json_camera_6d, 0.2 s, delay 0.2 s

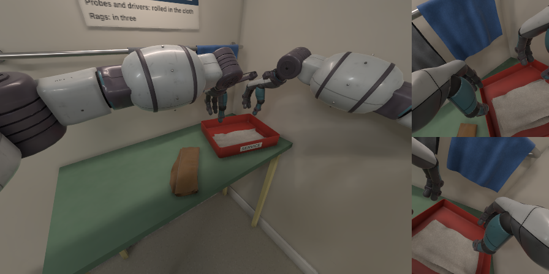R 213 -137 722, -9 79 60, -36 -59 72, 46, tips 21 25 153, 30 90 154, 6 92 154. L 47 -100 662, 7 74 66, 36 60 -71, 48, tips 21 -23 153, 30 -91 155, 6 -92 154. Base. Head -17 33. Camera 438, 0 -84 -54
{"right": {"position": [0.213, -0.137, 0.722], "rotation": [-0.929, 0.151, -0.338, -0.359, -0.593, 0.721], "gripper": 0.046, "thumb": [0.021, 0.025, 0.153], "index": [0.030, 0.090, 0.154], "middle": [0.006, 0.092, 0.154]}, "left": {"position": [0.047, -0.100, 0.662], "rotation": [0.931, -0.290, 0.222, 0.358, 0.601, -0.715], "gripper": 0.048, "thumb": [0.021, -0.023, 0.153], "index": [0.030, -0.091, 0.155], "middle": [0.006, -0.092, 0.154]}, "base": [0.000, 0.000, 0.000], "head": [-0.297, 0.576]}

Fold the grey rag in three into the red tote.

{"right": {"position": [0.158, -0.185, 0.671], "rotation": [-0.900, 0.182, -0.395, -0.407, -0.673, 0.617], "gripper": 0.046, "thumb": [0.021, 0.024, 0.153], "index": [0.030, 0.091, 0.155], "middle": [0.006, 0.091, 0.155]}, "left": {"position": [-0.002, -0.143, 0.602], "rotation": [0.916, -0.306, 0.258, 0.400, 0.680, -0.615], "gripper": 0.045, "thumb": [0.021, -0.025, 0.154], "index": [0.030, -0.091, 0.154], "middle": [0.006, -0.091, 0.154]}, "base": [0.000, 0.000, 0.000], "head": [-0.297, 0.575]}
